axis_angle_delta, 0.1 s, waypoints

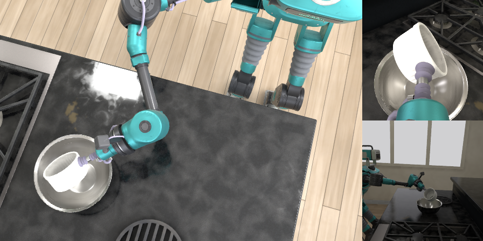R 642 -437 159, 61 -73 -31, -65 -69 32, 0. Camera 734 -176 1060, -27 -7 -96, -27 96 0

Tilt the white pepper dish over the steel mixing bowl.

position: 0.0 0.0 0.0; rotation: 0.60 -0.73 -0.32 30.7
